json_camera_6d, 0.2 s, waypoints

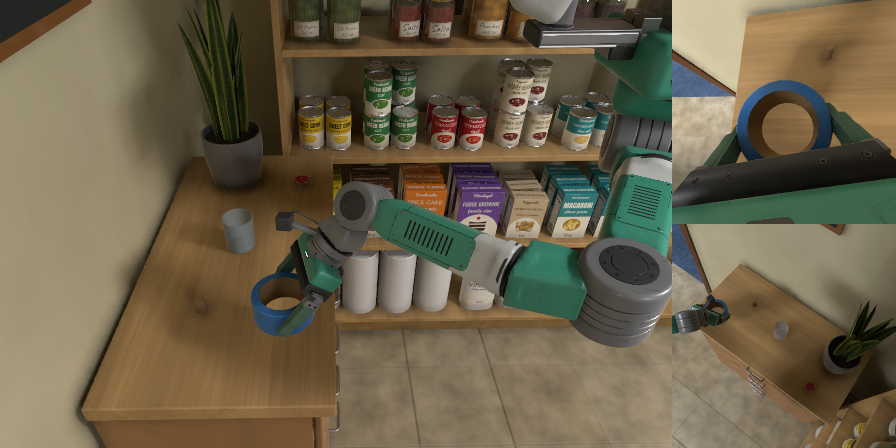R -92 133 827, -61 71 36, -23 -59 78, 103. Base. Camera 696, -1 -80 -60
{"arm": {"position": [-0.092, 0.133, 0.827], "rotation": [-0.760, -0.392, -0.518, -0.228, -0.585, 0.778], "gripper": 0.103}, "base": [0.000, 0.000, 0.000]}

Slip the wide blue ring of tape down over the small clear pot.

{"arm": {"position": [-0.118, 0.090, 0.862], "rotation": [-0.773, -0.430, -0.467, -0.147, -0.595, 0.790], "gripper": 0.088}, "base": [0.000, 0.000, 0.000]}
